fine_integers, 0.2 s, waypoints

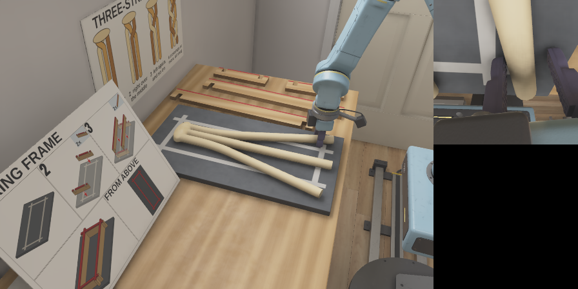R 418 -14 31, -1 0 -100, 28 -96 0, 38. Base. Camera 387 884 687, 27 -74 -62, -94 -35 0
41786,-1385,3110,31091,4392,-93,3799,0,0,0

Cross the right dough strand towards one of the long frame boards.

41755,-1377,3131,31063,4537,-6,2099,-1,0,0
